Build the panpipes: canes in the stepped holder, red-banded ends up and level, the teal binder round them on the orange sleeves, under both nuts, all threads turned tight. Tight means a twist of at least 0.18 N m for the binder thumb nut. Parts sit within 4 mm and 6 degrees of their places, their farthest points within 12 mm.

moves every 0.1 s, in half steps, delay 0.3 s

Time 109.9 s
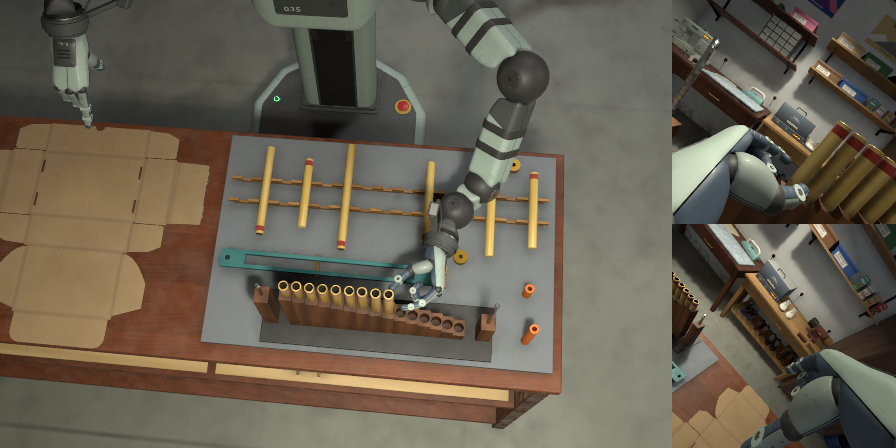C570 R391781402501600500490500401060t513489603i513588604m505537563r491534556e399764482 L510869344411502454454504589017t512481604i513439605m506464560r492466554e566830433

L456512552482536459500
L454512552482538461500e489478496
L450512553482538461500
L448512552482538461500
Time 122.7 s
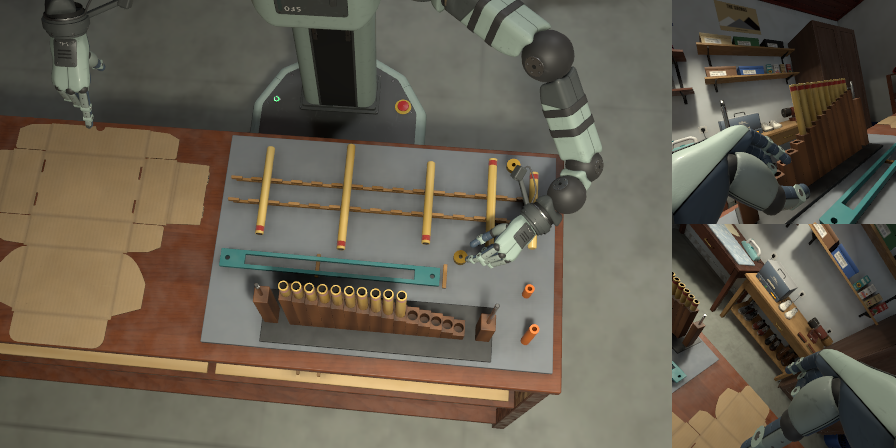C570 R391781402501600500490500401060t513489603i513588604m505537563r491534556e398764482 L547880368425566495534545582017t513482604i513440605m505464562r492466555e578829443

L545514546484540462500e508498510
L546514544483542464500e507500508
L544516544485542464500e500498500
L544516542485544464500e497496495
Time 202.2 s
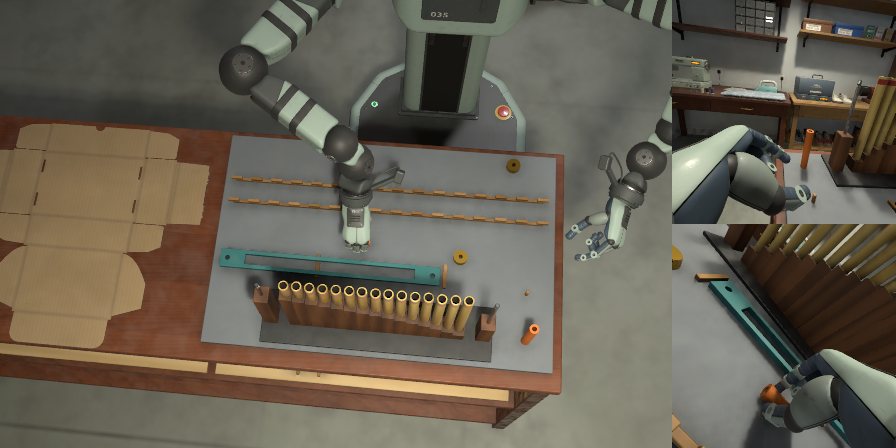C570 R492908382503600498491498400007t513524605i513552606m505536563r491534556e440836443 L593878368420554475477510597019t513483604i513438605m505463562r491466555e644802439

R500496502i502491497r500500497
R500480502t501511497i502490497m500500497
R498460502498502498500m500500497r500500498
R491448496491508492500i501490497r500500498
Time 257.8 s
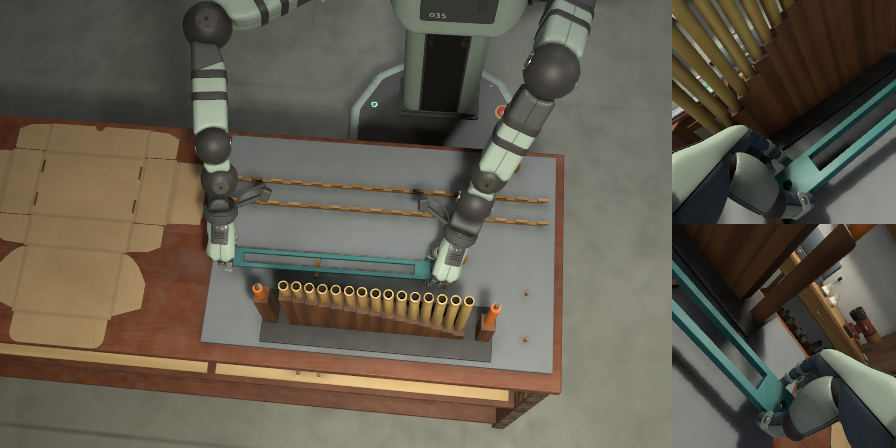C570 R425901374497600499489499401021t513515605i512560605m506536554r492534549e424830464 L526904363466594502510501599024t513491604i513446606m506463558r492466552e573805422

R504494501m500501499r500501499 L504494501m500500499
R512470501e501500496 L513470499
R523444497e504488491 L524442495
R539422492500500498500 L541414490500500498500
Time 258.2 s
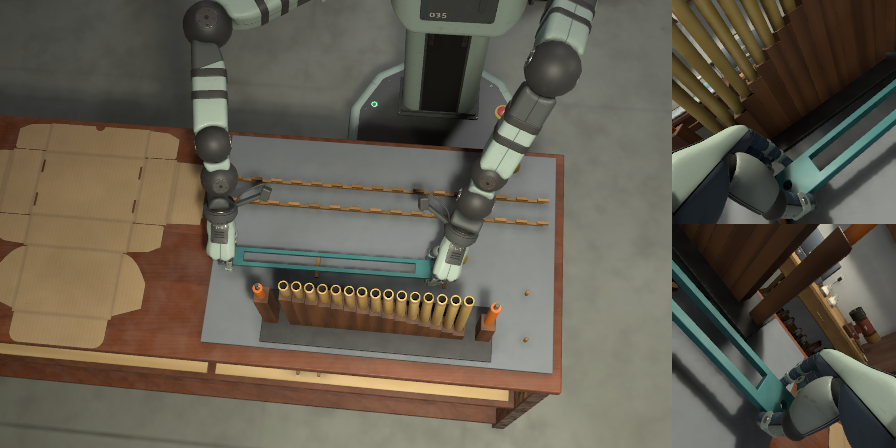C570 R425901374497600499489499401021t513515605i512560605m506537553r492535547e424829464 L526904363466594502510501599025t513492605i513446606m506463555r492465550e573804422

R552406486 L554400487
R559400484502500498500 L561394484500500498500
R561400484502502498500 L561392482
R559400484500502498500 L559392482501500496500
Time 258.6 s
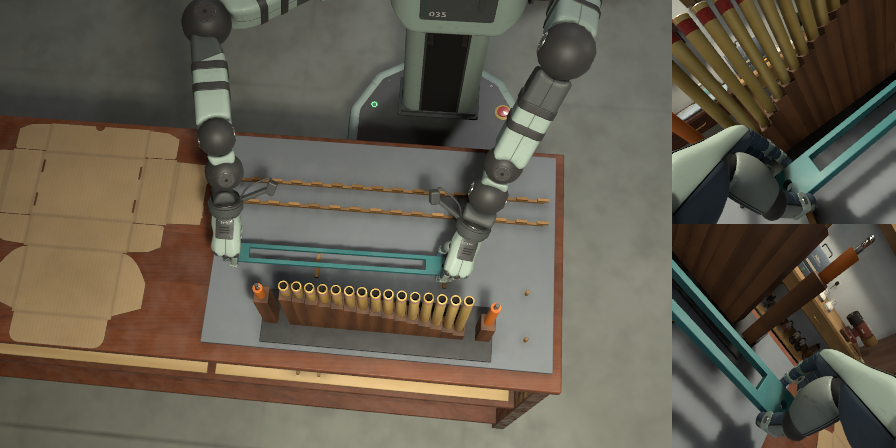C570 R431888372498600499489499401022t513515605i512560605m506538552r492536547e424826463 L532889361467594502510501599025t514492605i513446606m506463555r492465549e578795425

R555400481500500498500 L555392481
R543398472 L543392472
R528400463e559454453 L531396461
R518410455 L518408453500500498500
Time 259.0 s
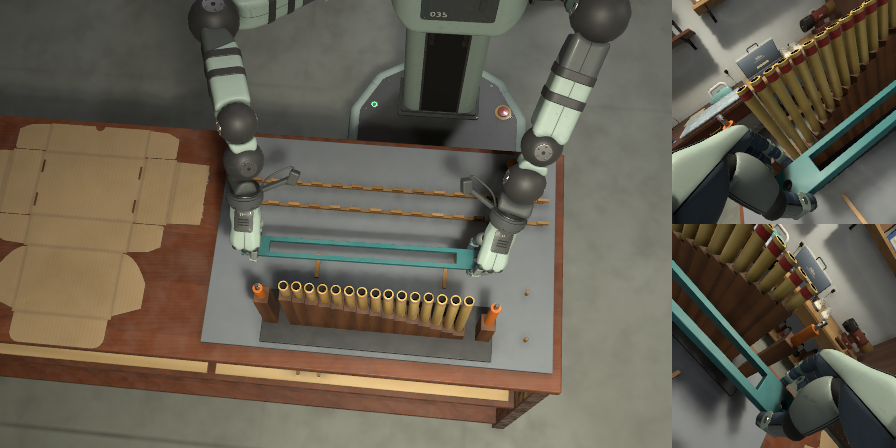C570 R444866368500600500488500401022t513515605i512560605m506538552r492536547e430816458 L545866357469595503510501599025t514492605i513446606m506463555r492465549e588781433

R511428449 L511426449
R502460443500500500500 L503460446
R498490442 L497492444
R494506450500502500500e601510439 L496506452
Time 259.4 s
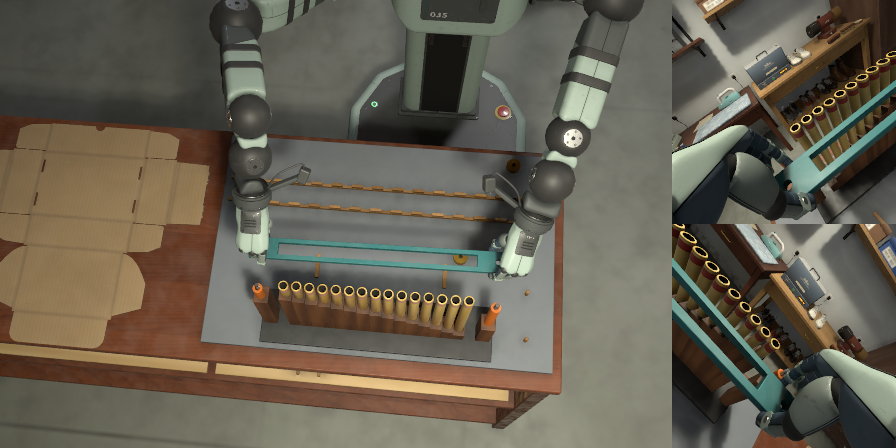C570 R449846358500600500489500401022t513515605i512560605m506538552r492536547e441805449 L550845348469595503510500599025t514492605i513446606m506463555r492465549e592777437

R494510462e602524444 L496506462
R498498481e574526460 L498502481
R502492498e534516483 L501498496
hold
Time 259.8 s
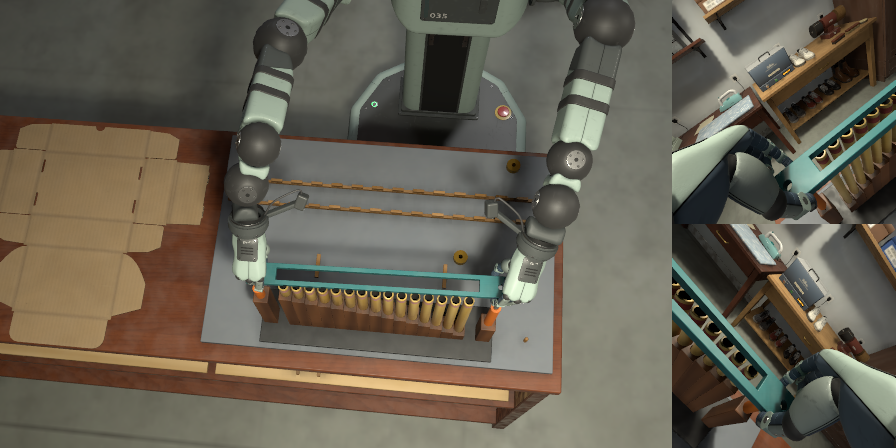C570 R448844346501600501489501401022t513515605i512560605m506538552r492536547e461803436 L549843336470595504510500599025t514492605i513446606m506463555r492465549e590785430

R500498508
hold
hold
hold
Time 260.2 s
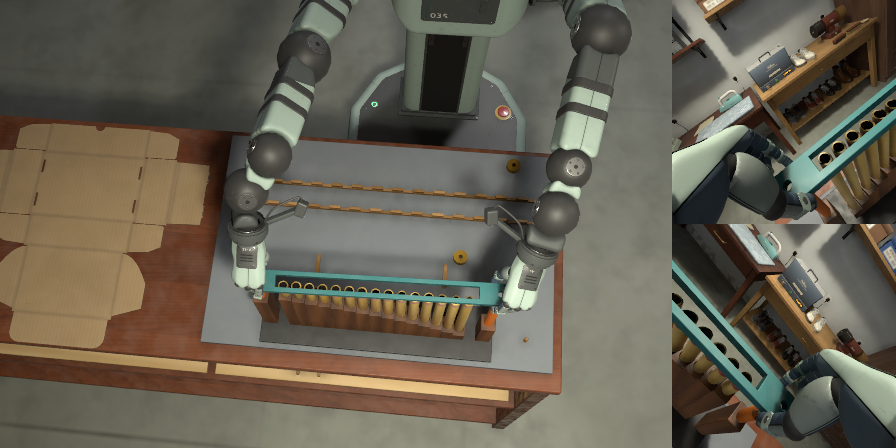C570 R448843344500600500489500401022t512515605i512560605m506538552r492536547e471805431 L549843335470595503510500599025t514492605i513446606m506463555r492465549e589788428

hold
hold
hold
L499498504
hold
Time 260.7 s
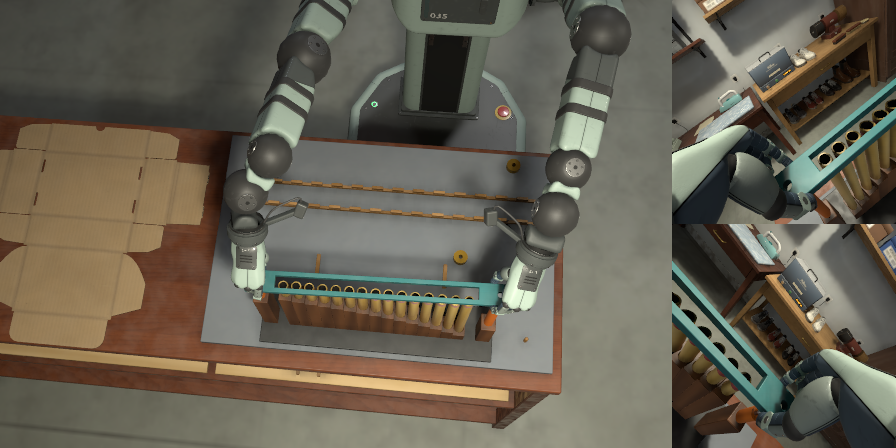C570 R448844344500600501488501401022t512515605i512560605m506538552r492536547e471806431 L549843334470595503510500599025t514492605i513446606m506463555r492465549e589788428

hold
R503504507498502500500e491500502 L500500498498502502500
R503506507e482498506 L500502492498504502500
R502506509498504500500 L500504492498504500500
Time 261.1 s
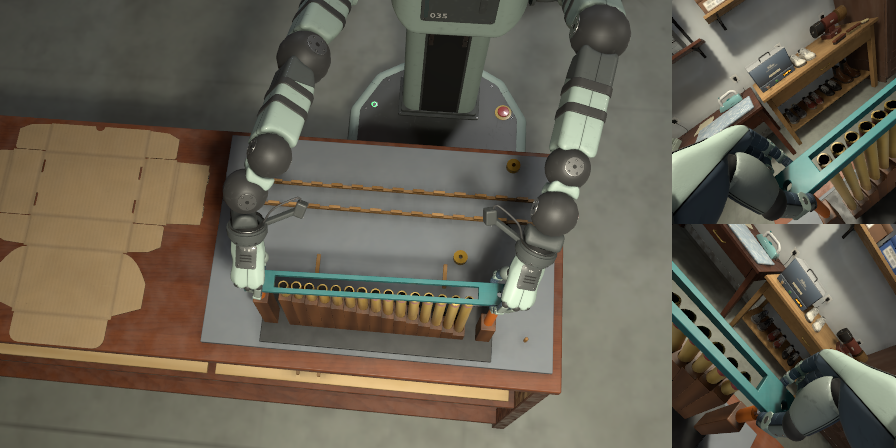C570 R448844344500600501488501401022t512515605i512560605m506538552r492536547e471806431 L549843335470595503510500599025t513492605i513446606m506463555r492465549e589788428

R502506509 L499506494
R503508507 L500508498
R503514507 L502512502
R505516507 L504516503
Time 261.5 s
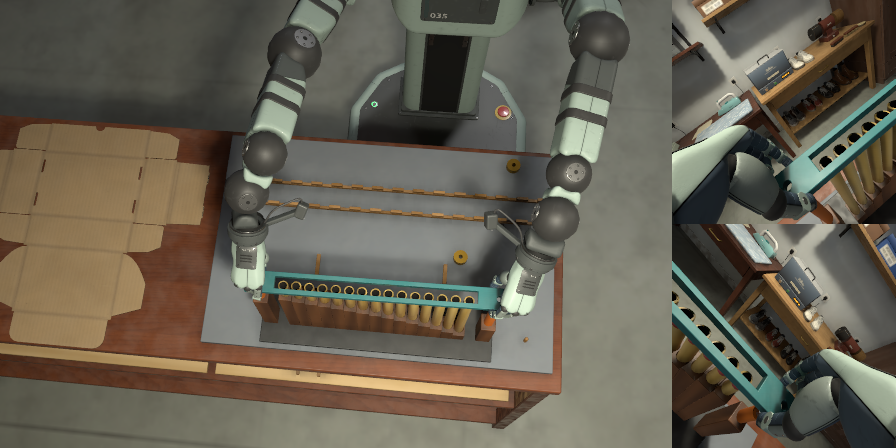C570 R448845344501600499486499401022t512515605i512560605m506538552r492536547e467805433 L549844332469595503513501599025t513492605i513446606m506463555r492465549e589790426

R505518507 L504516503
R503512507 L501510504
Rt503513498 L501504504
hold
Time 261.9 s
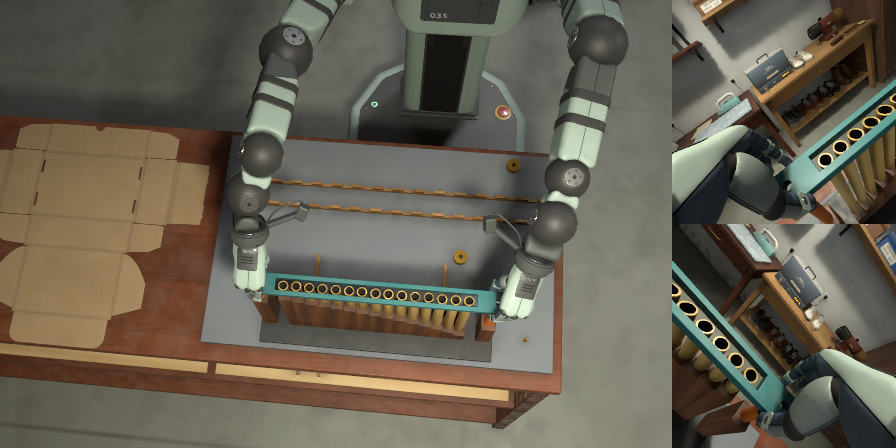C570 R448848344501600499486499401022t512515605i512560605m506538552r492536547e463805434 L549847332470595502513501599025t513492605i513446606m506463555r492465549e589791425

hold
hold
hold
R503500507
R504500509
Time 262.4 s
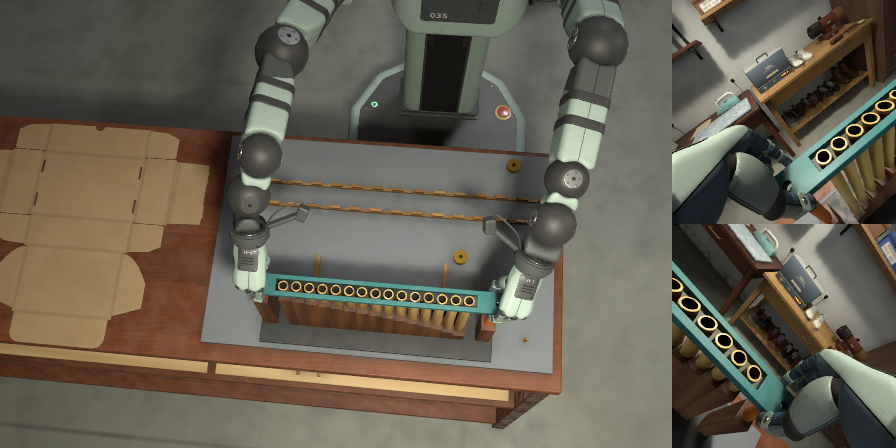C570 R448849344501600499486499401022t512515605i512560605m506538552r492536547e461806435 L549848332470595502513501599025t513492605i513446606m506463555r492465549e589792425

hold
hold
hold
R503500505498500502500 L502500502496500501500
R504502503496500501500 L501502504494500501500t502493500i501506499m500500501
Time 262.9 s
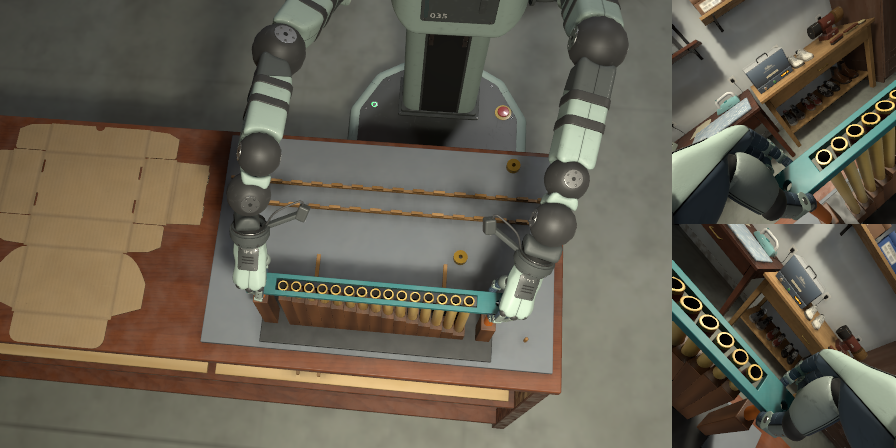C570 R448849344501600499486499401022t513515605i512560605m506538552r492536547e460806435 L549848332470595502513501599025t513492605i513446606m506463555r492465549e589792425

R501504504496500501500 L501504504496500501500
R503510505 L501508504
R503514505 L502514502
R503516505 L502516502
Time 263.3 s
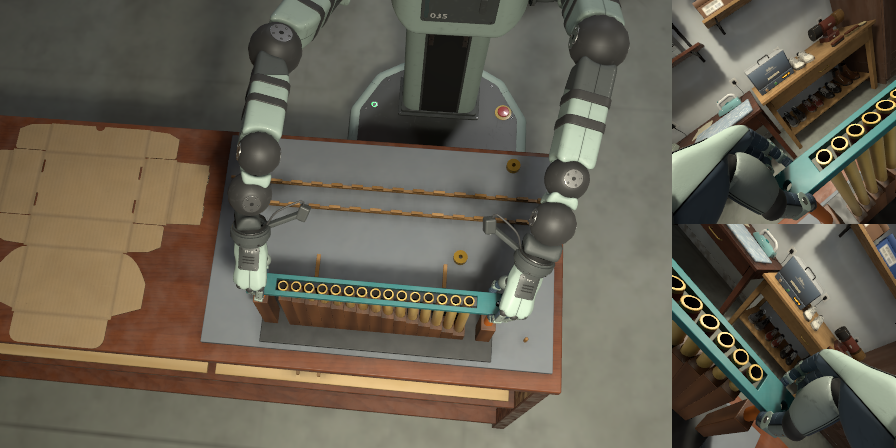C570 R448849344500600498486498401022t513515605i512560605m506538552r492536547e458806436 L549849332469595500512504599025t513492605i513445606m506463555r492465549e589791426

R503518505 L501518504
R503516505t502510498i502491498 L501516504t500495500i500506499
R503508505t501503500i501497500 L501510504t500498500i500502500
R503502505t500499500i500501500 Lt500501500i500499500
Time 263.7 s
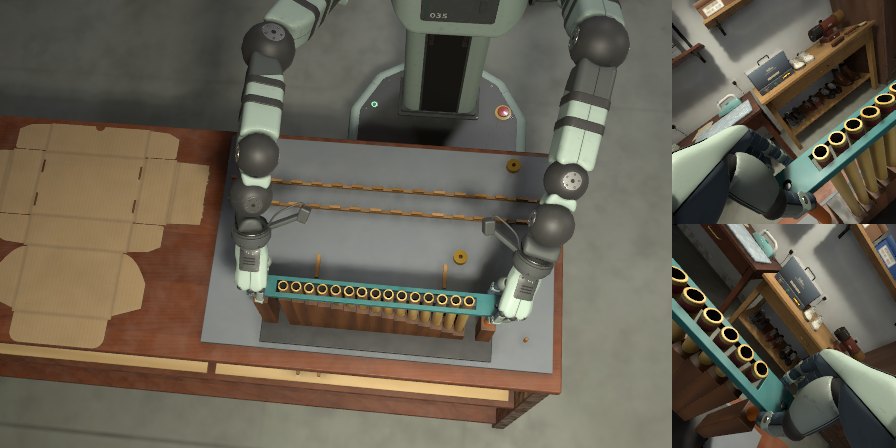C570 R448853344500600497486497401022t513515605i512560605m506538552r492536547e455807437 L549851332469595500513504599025t514492605i513445606m506463556r492465549e589792425

hold
Rt500499500 Lt500501500i500499500
Rt500499500i500501500 Lt500501500
Rt500497500i500503500 Lt500503500i500497500
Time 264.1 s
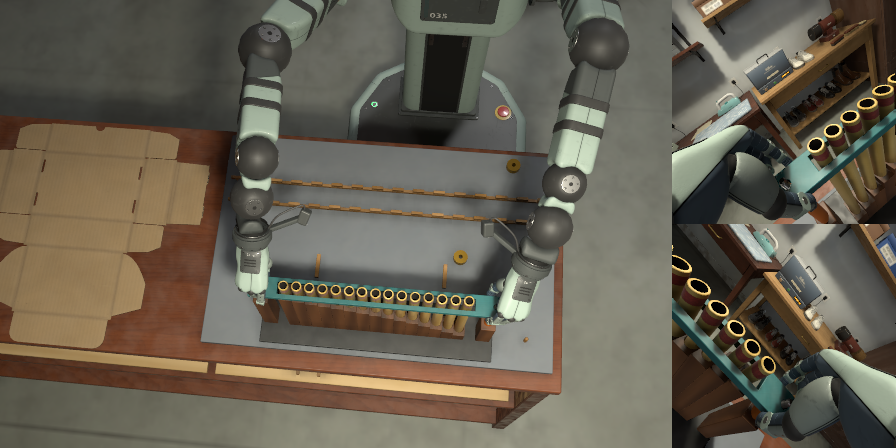C570 R448855344500600497486497401024t512514605i512562606m506538552r492536547e454808437 L549854332469595500513504599026t513492605i513444606m506463556r492465549e589792425

Rt500494500i500508500m500499503r500499502 Lt500506500i500493499m500500502r500500502
Ri500508500m500499505r500498505 Lt500508500i500487499m500500504r500501504
Rt500497500i500505500m500500506r500498506 Lt499510500i500484499m500500505r500501504
Rm500500505r500499505 Lt499509500i500486500r500501504
Rm500500505r500500504 Lt500504500
R503494505t500502500i500499500m500499504r500500503 L502494502t500499500i500503500m500500501r500500502
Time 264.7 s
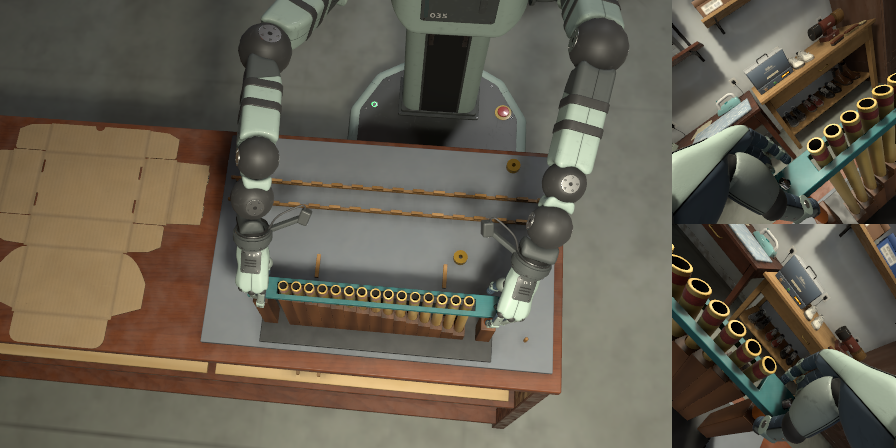C570 R448855344500600497486497401032t512509605i512569605m506537555r492535549e454808437 L548854332469595500513504599035t513498605i513437606m506463558r492466551e589792425

R503476505t500501500 L502476502t500494500i500507500
R503456505500498500500t501505500i501495500m500499500 L503456507t500491500i500509500
R509448514500488500500t500501500i500499500m500500501 L505450524500504500500t500490500i500503500
R519454526500478502500t500503500i500498500 L505460546498508498500t500490500i500503500
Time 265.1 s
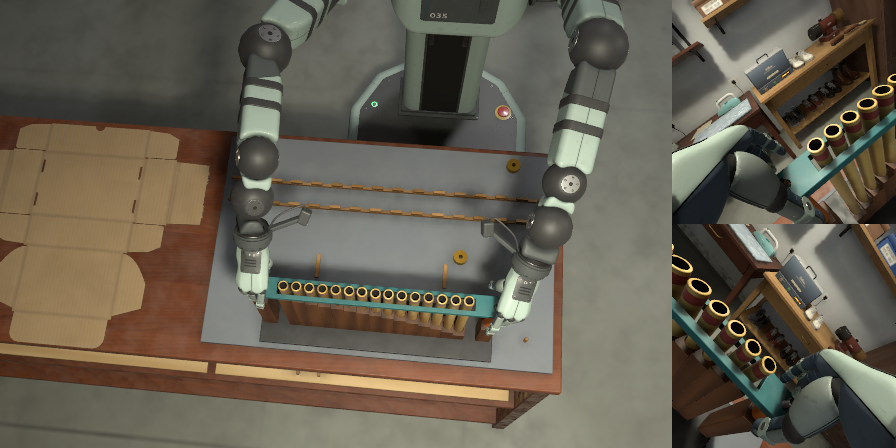C570 R448855344500600497486497401033t512508605i512570605m506537561r492534554e454808437 L548854332469595500512504599049t513505605i513424606m506463562r492467555e589792425

R533472546500462502500t500504500i500495500m499500500 L500488576499512496500t500491500
R546490561500448502500t500501500i500499500 L496524597501514494500t500500499i500505499r500500499
R557506569497442504500t500502500i500497500 L492562596504514493500i500501500r500499500
R568518574497440505500t500499500i500502500e440522541 L489592583506514493500t500501500r500499500
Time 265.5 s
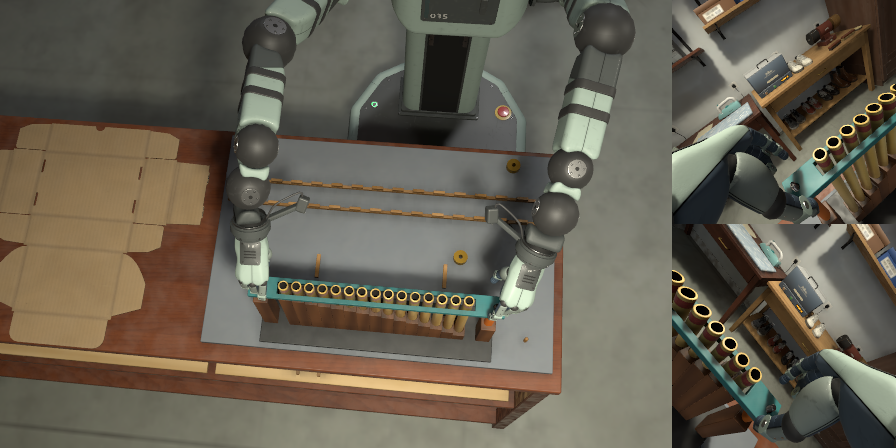C570 R450845346499600497495497400029t513511605i512568605m506536563r492534555e455803439 L549845337470595500515505599034t513494605i513432606m506463562r492466556e591786429

R576530575499440506500 L486610568503512495500t500495500r500500501
R582540577499440506500 L488618559503510495500t500495500i500504499r500501500
R587546580497442505500 L488620555501510494500t500499500i500500499
R590550585495442505500m501500500 L489616553499510496500t500499500
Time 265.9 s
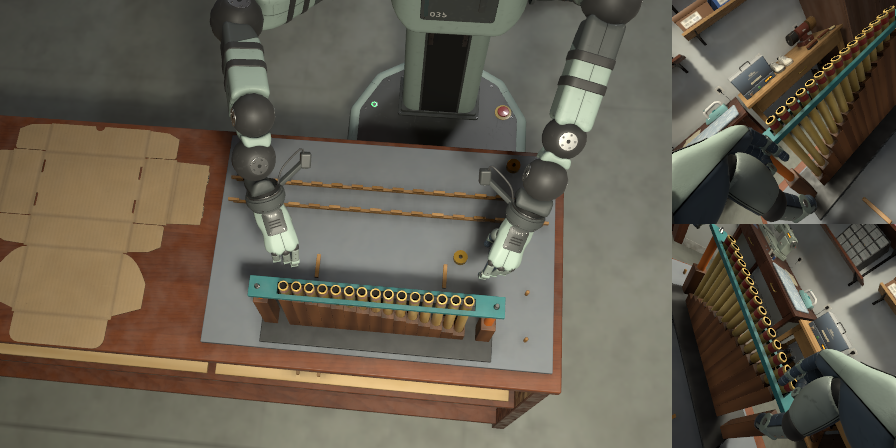C570 R462846361498600494536496407025t513513605i513565606m505536562r492534555e441804450 L547857357475597505526502597032t513493604i513434606m506463562r492466555e592778436

R590552586493444505500 L493608543497508495500t500499500i500498500
R590552585493446505500 L495594532
R591552583493446505500 L498572518498502498500
R593552581491446504500e501526488 L503550507
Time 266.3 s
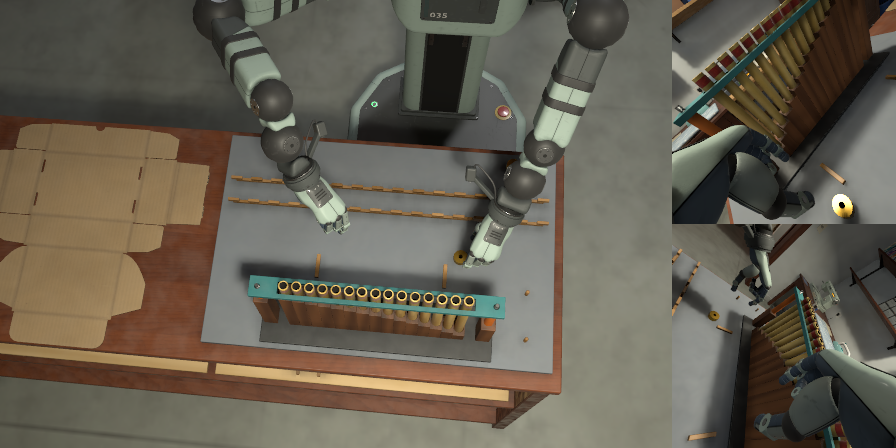C570 R480856377496599490573496432027t513512605i513567606m505536562r492534555e432810456 L544883369479598507533500594028t513490604i513434605m506463562r492467555e587785430

R593552581491448502500 L504526503
R594550579492450500500
R596548576490450500500
R602546571488450499500
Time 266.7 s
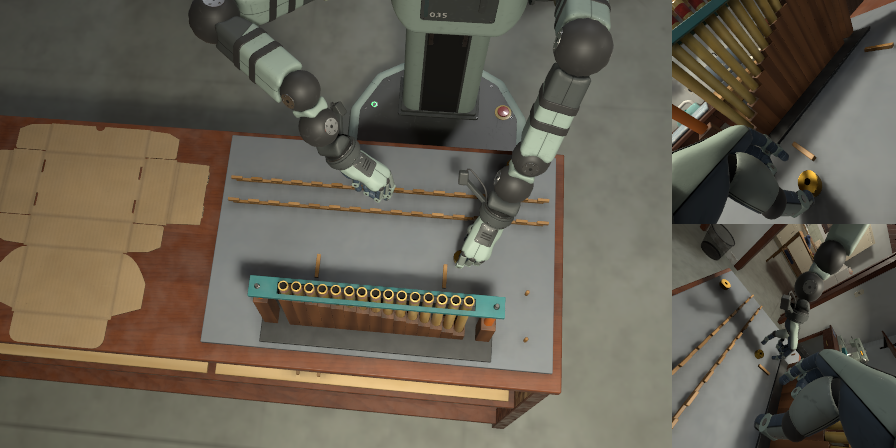C570 R500867395498598482595496468027t513512605i513567606m506536562r492534555e430815457 L543900373481598507536501593027t513488604i513434605m506463562r492467555e583794424

R605544563488452498500e549524441
R611544556488454498500e561528433
R615540545487458495500e580526431
R619536535485460495500e590528433
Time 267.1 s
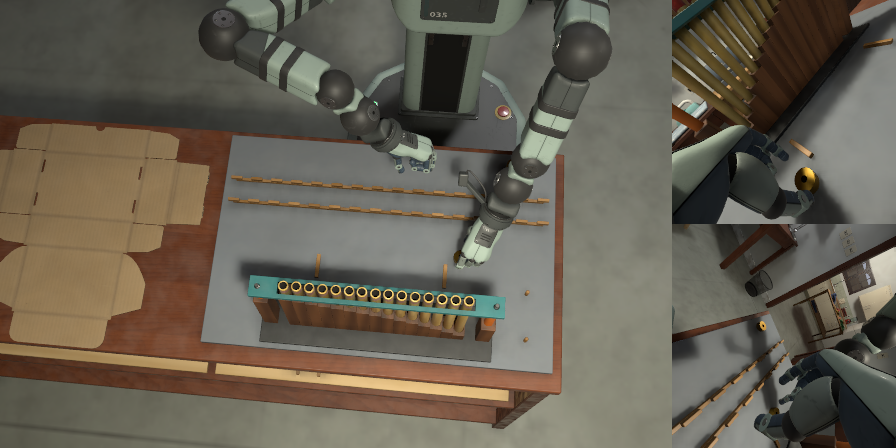C570 R522878411506597475600496506027t513512605i513567606m506536562r492534555e436818449 L543901373481598506536501593027t513488604i513434605m506463562r492467555e583795424

R620536530485462495500e597528439
R617536525483462494500e605528449
R601538517483466494500e592530462
R579540513485474495500e575530475
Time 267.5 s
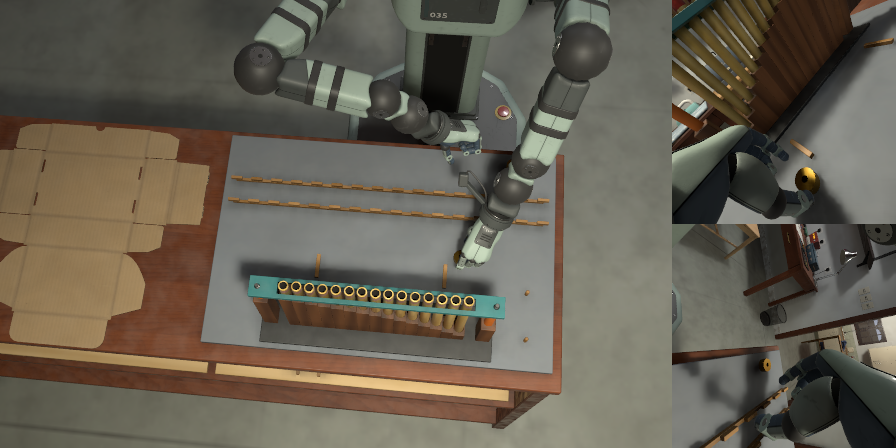C570 R547887420517593469592496538027t513512605i513567606m506536562r492534555e452824435 L543901373481598506536501593027t513488604i513434605m506463562r492467555e583795424

R543542507490486498500e546532487
R514538503e519532496
R500522502498500500500
hold
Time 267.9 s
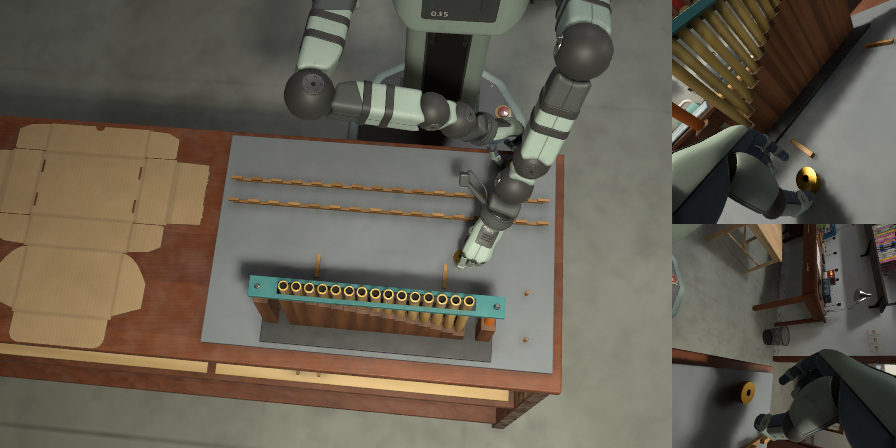C570 R570896424529588464580499561027t513512605i513567606m506536562r492534555e473830426 L544901373481598506536501593027t513488604i513434605m506463562r492467555e583794424

hold
hold
hold
hold
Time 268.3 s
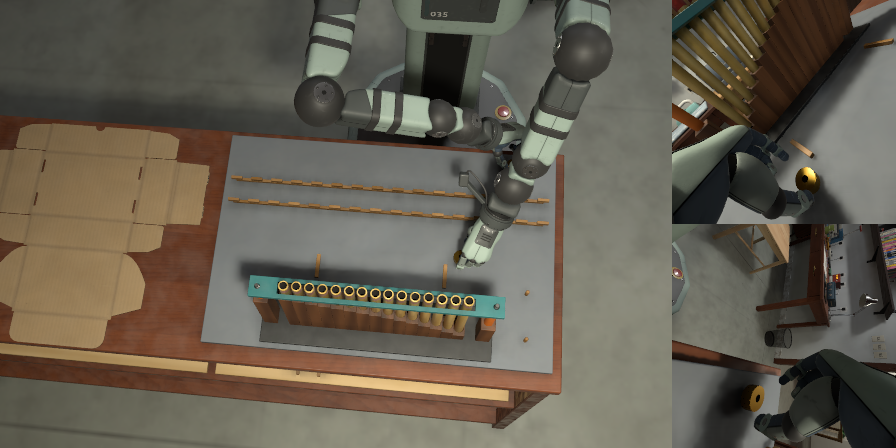C570 R572901424530588462578500562027t513512605i513567606m506536562r492534555e475834425 L543901373481598506536501593027t513488604i513434605m506463562r492467555e583795424

R498498500 L498498502
R496498497 L498498500
hold
L500500502
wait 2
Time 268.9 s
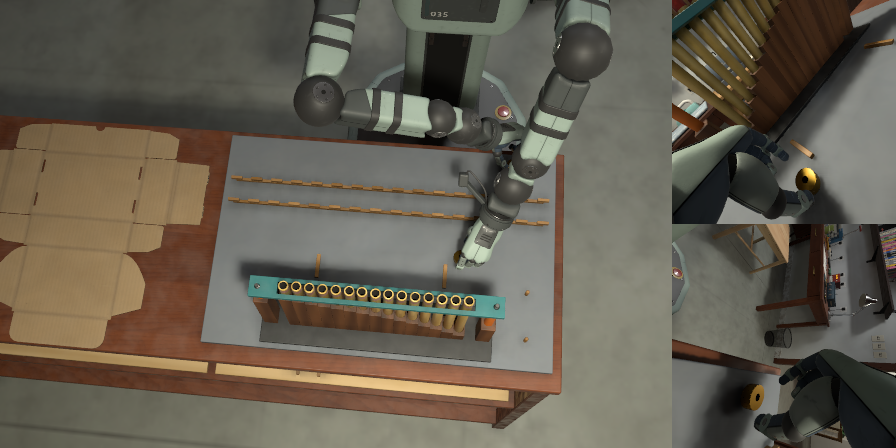C570 R571901424530588462578500562027t513512605i513567606m506536562r492534555e475834425 L543901373481598506536501593027t513488604i513434605m506463562r492467555e583795424

R500512500 L499512504
R502526500 L499526504
R502528500 L499530504
R500526500t500502500i500498500 L499526504502500502500t500498500i500501500
R500514500t500505500i500495500 L499514504t500495500i500505500
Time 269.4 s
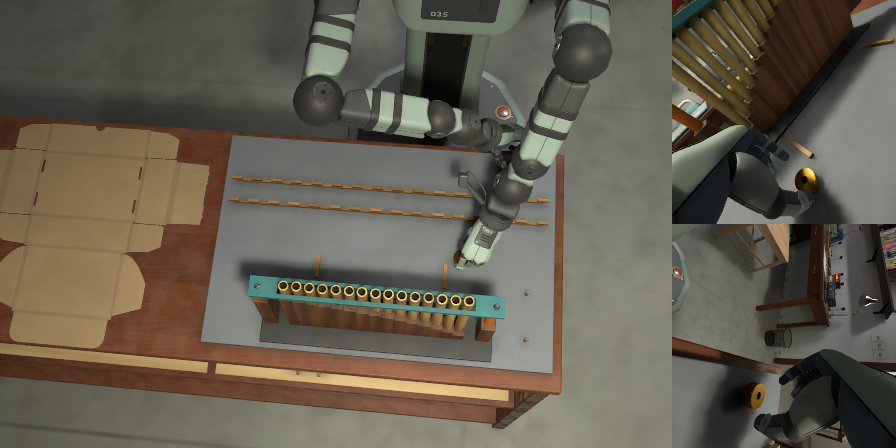C570 R571902423530588462578500562027t513512605i513567606m506536562r492534555e475834425 L543902373481598506536501593027t513488604i513434605m506463562r492467555e583796423

Ri500495500 L502504502500500500500
Rt500505500i500494500 Lt500495500i500504500
R499500504t500505500i500494500 Lt500496500i500504500
Rt500505500i500494500 Lt500496500i500504500
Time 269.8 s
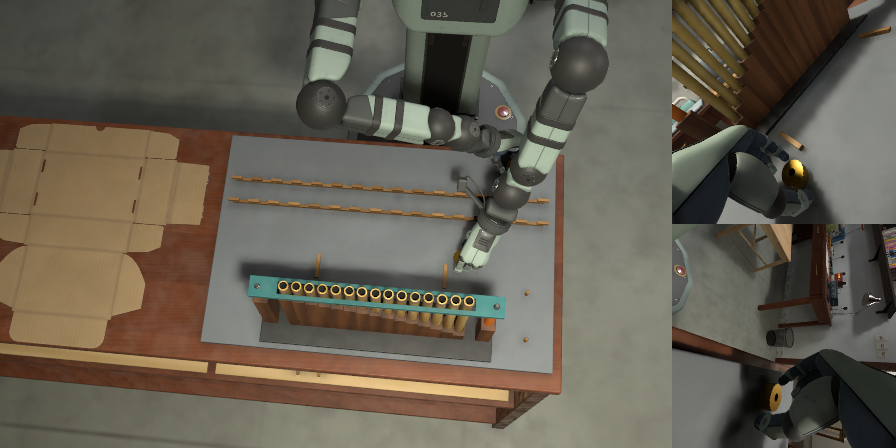C570 R571908423530588462578500562024t513514605i513565606m506536562r492534555e476837425 L543908373480598507536500593025t513487604i513435605m506463562r492467555e583800421

Rt500505500i500494500 Lt500496500i500504500
Rt500506500i500494500 Lt500496500i500504500
Rt500504499i500496499 Lt499496500i500504500
Rt500508498i501492498m500500498r500500498 Lt499495500i500499500
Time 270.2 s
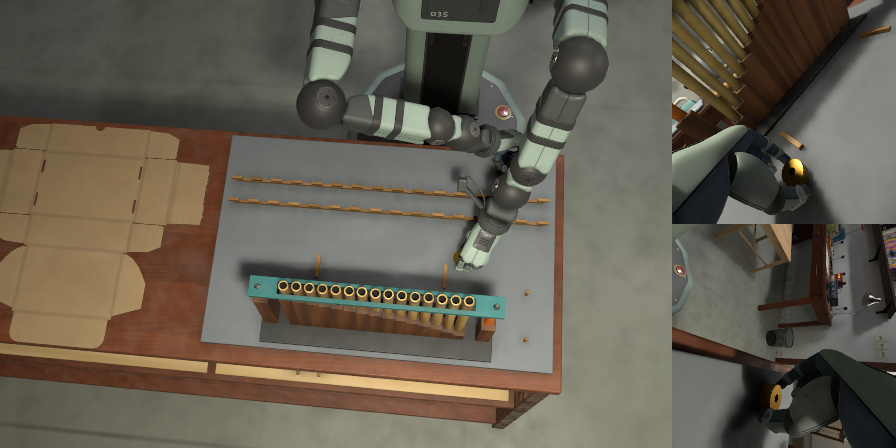C570 R571908423530588462578500562015t513519605i513558606m506536562r492534555e476837425 L543908373481598507536500593017t513482605i513441605m506463562r492467555e582800421

Rt501509497i502491497m500500497 Lt500497499i501503499
Rt501511497i502489497r500500497 Lt501493498i501507498m500500498r500500498
Rm500500497 L500494502i501509498m500500497
Rm500500497r500500498 L500478502t501493498r500500497
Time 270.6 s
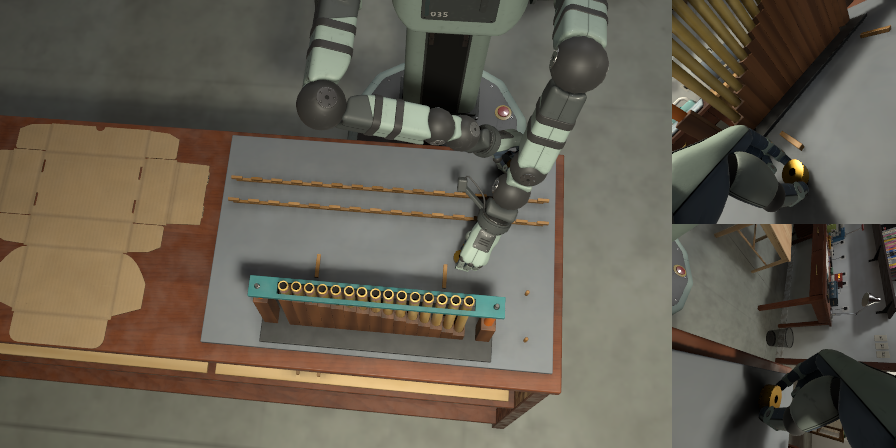C570 R571908423530588462578500562013t512521605i512556606m506536562r492534555e476837425 L543908373481598507536500593013t513479605i512442605m506463562r492467555e582800421

R500494502r500500498 L500458500m500500497
R500478502m500500497r500500498 L501442494502494500500m500500497r500500498
R498462500502500500500 L505428485502488498500r500500498
R482454488504502501500m500500497r500500498 L508408473505482497500m500500497r500500498
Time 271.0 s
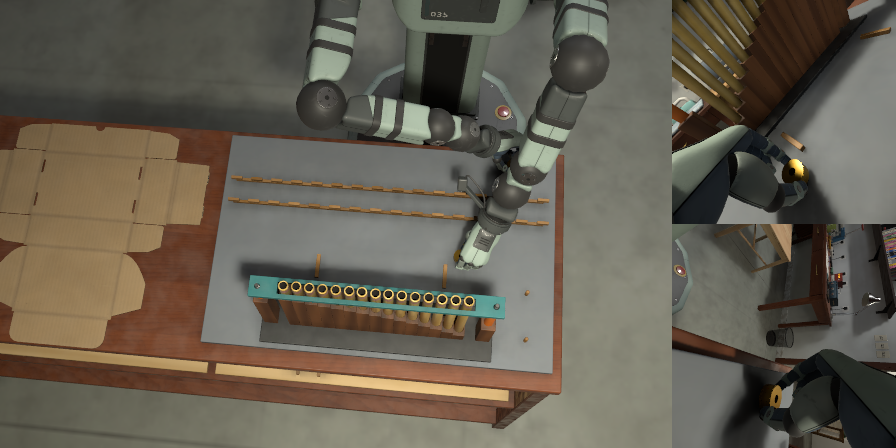C570 R571908423530588462578500562012t512521604i513555605m506536558r492534552e476837425 L543906373481598507536500593012t513478604i513443605m506463559r492467553e583798422

R461450471504506501500e461470508 L510392461505476497500e499470522
R437446452505512503500e443468517 L513382456503472496500m500500498r500500498e501454543
R419444440507516504500m500501499r500501498 L516380454501470496500
R410444434505518503500 L517380450498468498500m500499498r500499498
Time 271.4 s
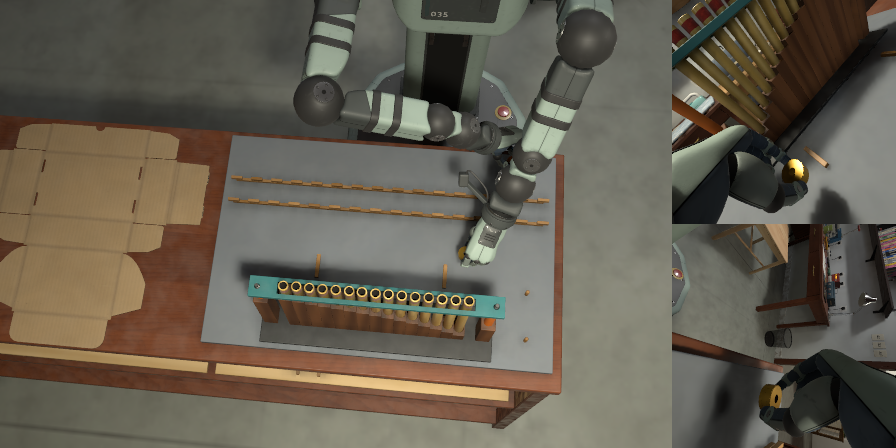C570 R570901422529588464579499562012t512521604i513555605m506536555r492534550e474832426 L544890369481598508528498596012t513478604i513443605m506463556r492467551e584788428

R408448434505518505500 L517384446498466498500
R406450433505520505500 L519392439496464499500
R405450435504520503500r500501500e452474533 L519404428496460501500
R403450437502520502500e454480533 L516436426496462501500r500499499
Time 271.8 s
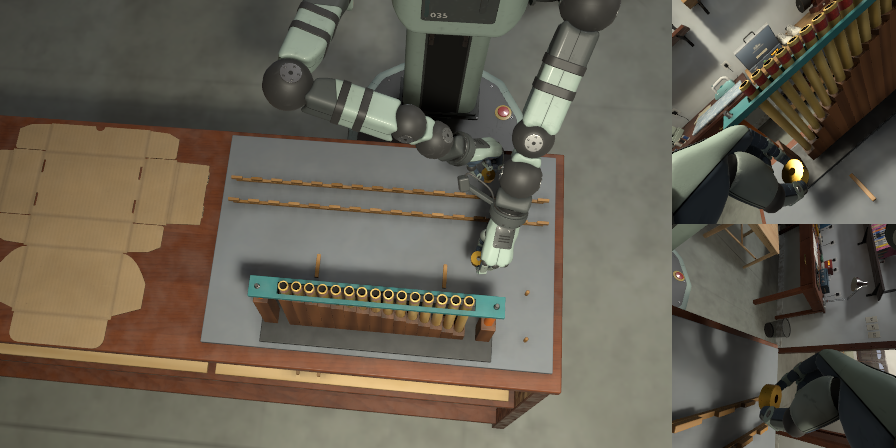C570 R553889409524590465585498552013t512521604i513555605m506537553r492535548e460824431 L547865358482598504505496600012t513478604i513443605m506463554r492466549e583779437

R403452437502522502500e463480531 L511470429496468501500
R403452439502522502500e469480528 L505498446496480501500
R402450442502522502500 L501512465496492501500
R401448444500524502500 L501510486
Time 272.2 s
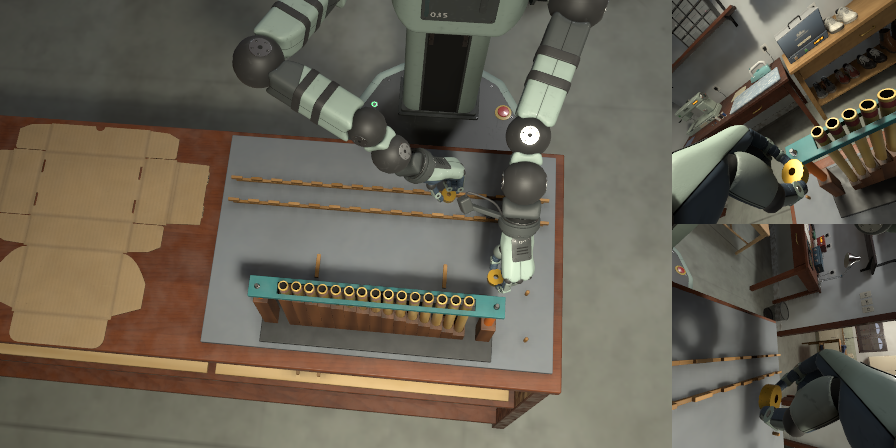C570 R532878395516592464592499539013t512521604i513555605m506537553r492535547e448818438 L551845343481598497476499597012t513478604i513443605m506462553r492465548e578781436

R401450446498526502500
R399450448498526500500
R399450448498524500500
R397452448496526499500
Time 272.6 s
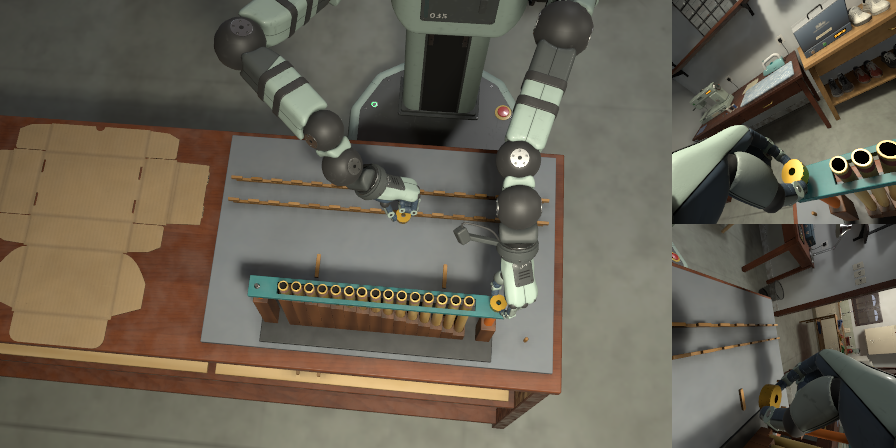C570 R509868381509593463597499522013t512521604i513555605m506537553r492536547e442813445 L551846334481598493467500594012t513478604i513443605m506462553r492465547e575788431

R399452448496528499500t502511498r500501499
R398452450494528501500e511488494
R398452452494528501500
R398456452494530501500
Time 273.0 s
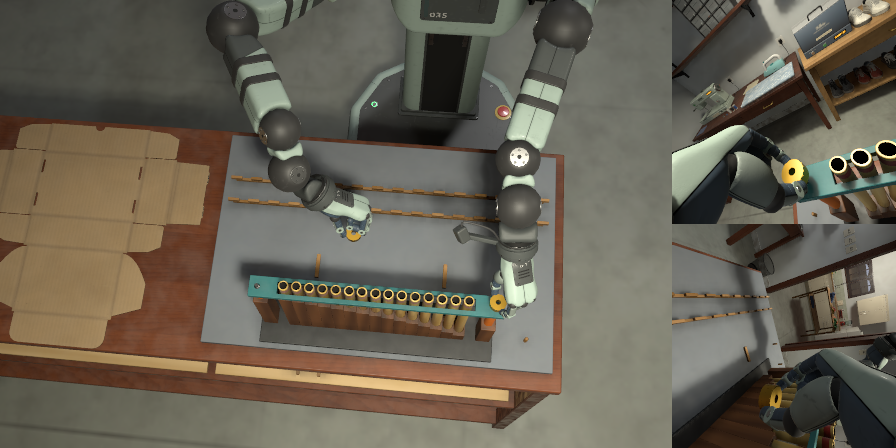C570 R485857369503592460600498503013t512521604i513555605m506537553r492536547e439808449 L551846334481598493467501595012t513478604i513443605m506462553r492465547e575788431

R401460448491530502500
R414470451491530504500
R432484455493526505500
R459502463497516504500 Lt502493499r500499500
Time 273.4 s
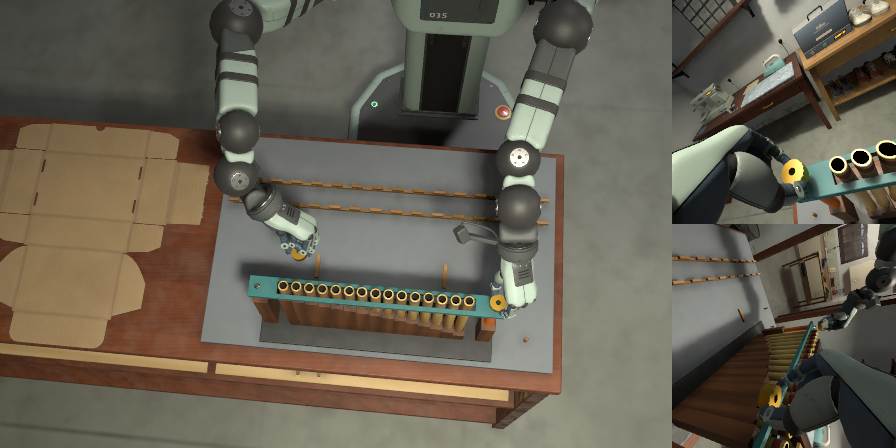C570 R462847358494590457598498481013t513521605i513555605m506537553r492537546e443804448 L551846334481598493467501595012t513478604i513443605m506462553r492465547e575788431

R483512472497508504500
R499510485
hold
R503498507500500500500
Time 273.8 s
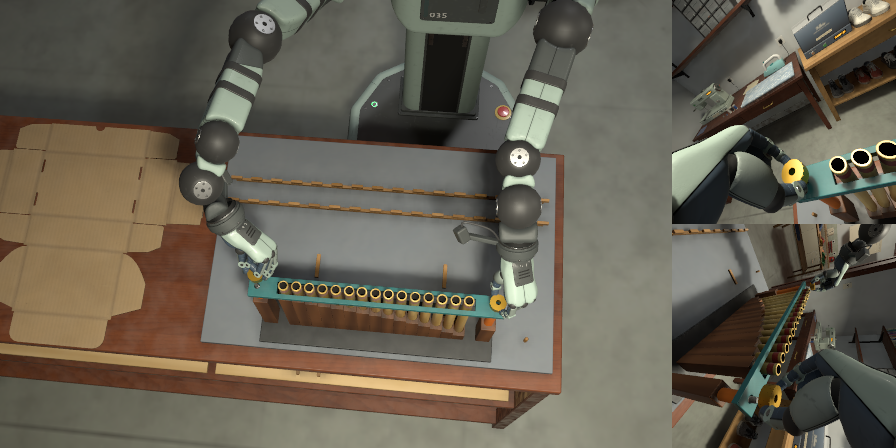C570 R446844347484588455594499465013t513521605i513555605m506537553r492537546e452805440 L551846334481598493467501595012t513478604i513443605m506462553r492465547e575788431

hold
hold
hold
hold
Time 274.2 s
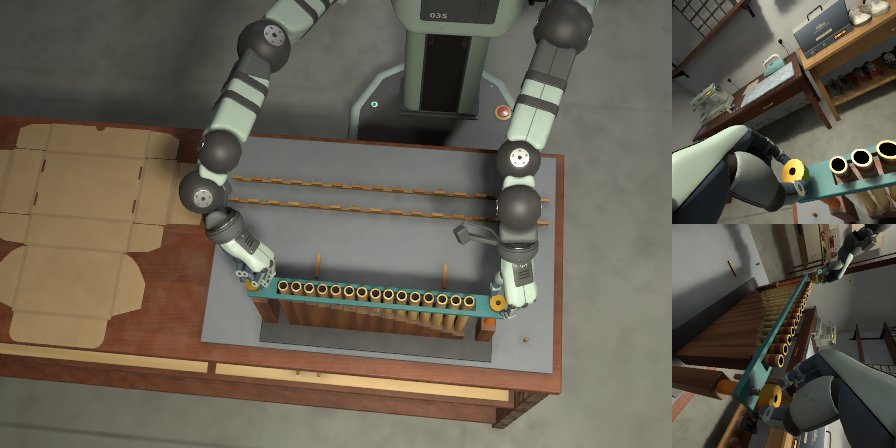C570 R445846345483588455593499463013t513521605i513555605m506537553r492537546e454807438 L551846334481598493467501595012t514478604i513443605m506462553r492464547e575788431

R505498507 L504498503
R507498508e505504495 L505498503
R507498508e508506493 L507498504500498500500
L505498503
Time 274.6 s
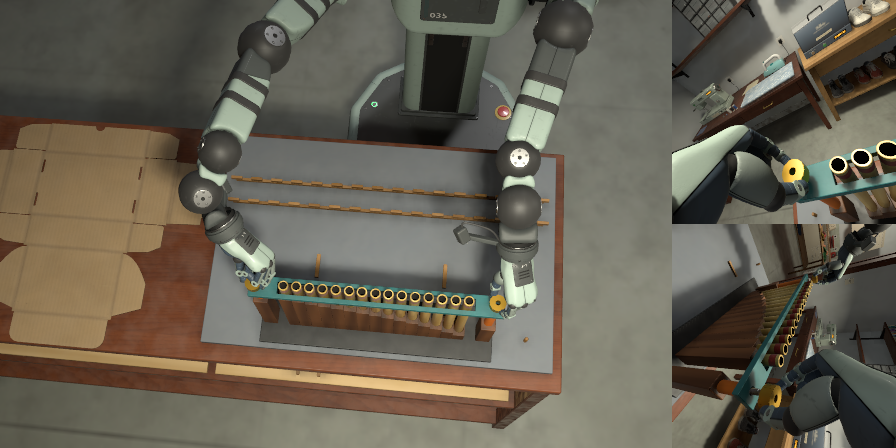C570 R445846345483588455593499463013t513521605i513555605m506537553r492537546e454807438 L551846334481598493467501595012t514478604i513443605m506462553r492464547e575788431

hold
hold
R505502505499500504500 L503502505502500500500
R505506505499500506500 L503506505t500492498
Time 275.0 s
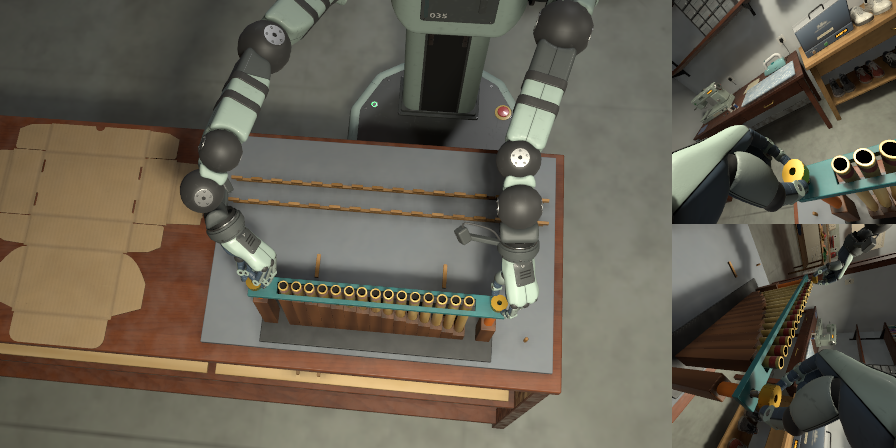C570 R445846345483588455593499463013t513521605i513555605m506537553r492537546e454807438 L552846334481598493467500594012t514478604i513443605m506462553r492464547e575788431

R505508505 L503508505502500500500
R505508505 L501510504
R505510505 L502510502
R503510505 L504510503
